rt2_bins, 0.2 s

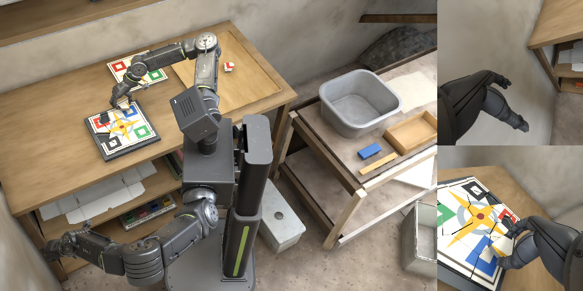R 405 -429 68, 0 -1 -100, 89 46 0, 44, tips 13 10 104, 20 65 105, 6 68 105, -8 35 47, -18 35 43. L 519 268 111, 0 -1 -100, -98 18 0, 79, tips 13 7 104, 20 -85 106, 5 -85 105, -8 -34 55, -18 -33 50. Base. Camera 93 832 1492, -6 -59 -80, -100 1 6

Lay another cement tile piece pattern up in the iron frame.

0 141 150 128 128 128 182 162 128 128 128 128 128 128 128 128 128 128 128 128 128 128 128 128 128 128 128 128 128 5 128 128 128 128 128 128 128 128 128 128 128 128 128 128 128 128 128 128
